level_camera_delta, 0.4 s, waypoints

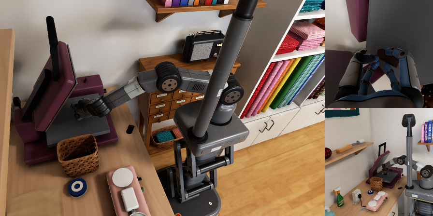R -299 756 686, -59 65 48, -15 50 -85, 21, tips 0 -10 119, 28 0 124, 0 25 124, -9 0 119. Camera 925, 8 71 70, 99 -12 0

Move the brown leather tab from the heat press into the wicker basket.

R537454362473502505486t500500500i485500495m500484494r501500500
